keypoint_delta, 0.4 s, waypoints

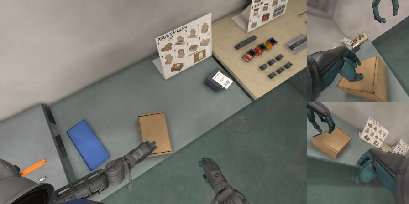R 229 761 -43, 1 100 0, -16 0 99, 30, tips 15 24 124, 21 69 125, 4 69 125, -13 70 122. L -19 813 56, 26 93 26, -73 37 -58, 30, tips 15 -25 125, 23 -69 126, 6 -69 126, -10 -40 66. Base. Head 26 69. Camera 1737, 0 93 36, 100 0 0

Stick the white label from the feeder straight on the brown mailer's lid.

R500500500t500500500i500500500m500500500r500500500 L554509420587478461590449447t500500500i500500500m500500500r500500500 B500500500
